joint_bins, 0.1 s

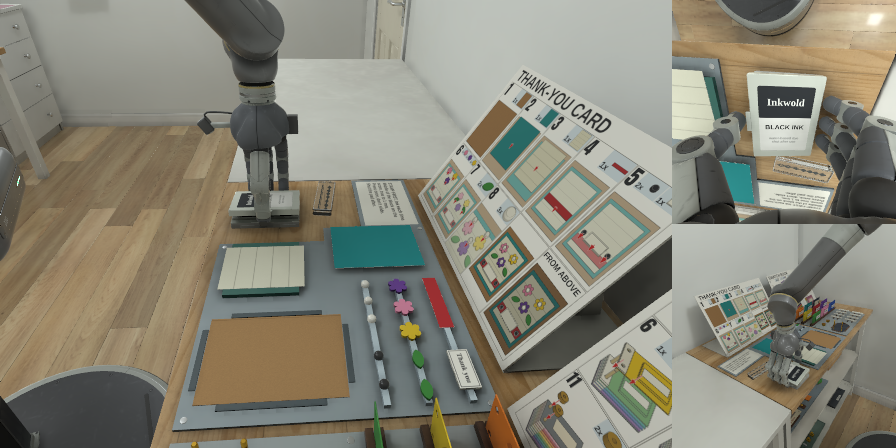R joints 3 26 6 112 -25 52 -71, 547 -5 35, -3 -9 -100, 36 93 -10, 102, tips 0 -65 176, 30 60 179, 0 60 179, -30 60 178. Torso joints 685. Base. Camera 373 -653 436, 36 73 -57, 90 -43 2

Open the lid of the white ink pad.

129 125 129 125 128 136 124 233 128 122 128 128 134 128 128 134 128 128 133 128 128 128 128 128
